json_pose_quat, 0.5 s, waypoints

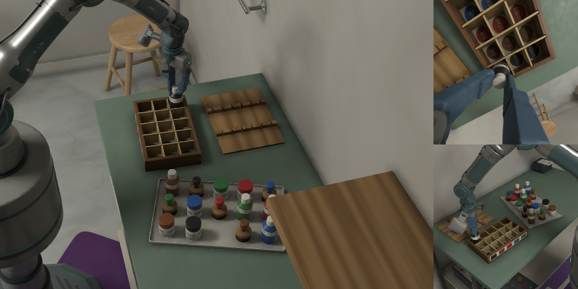R 643 88 113, -1 0 -100, -40 92 1, 23. Base. Camera -156 -1238 1432, 42 56 -72, 82 -57 4
{"arm": {"position": [0.643, 0.088, 0.113], "rotation": [0.005, 0.204, -0.979, -0.002], "gripper": 0.023}, "base": [0.000, 0.000, 0.000]}

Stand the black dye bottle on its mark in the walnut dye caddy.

{"arm": {"position": [0.643, 0.087, 0.092], "rotation": [0.004, 0.204, -0.979, -0.002], "gripper": 0.019}}
